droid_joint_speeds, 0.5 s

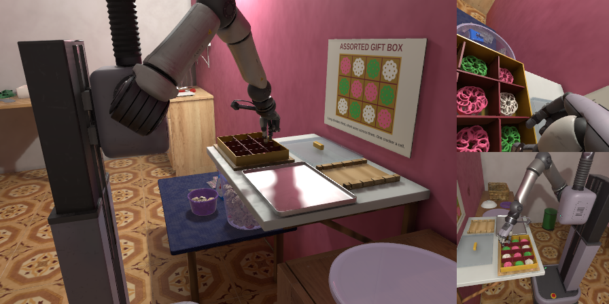R joints 141 -15 33 103 7 -2 -24, 456 149 57, -1 0 -100, 67 74 -1, 14, tips 13 21 105, 13 58 105, 6 36 63, -8 34 56. Torso joints 700. Base. Camera 102 -879 382, 20 93 -32, 97 -22 -4

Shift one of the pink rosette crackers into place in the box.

[0.09, 0.06, 0.11, 0.25, 0.88, 0.17, -0.86, 0.83, 0.000, 0.000, 0.000, 0.000, 0.000, 0.000, 0.000, 0.000, 0.000, 0.000, 0.000, 0.000, 0.000, 0.000, 0.000, 0.000]
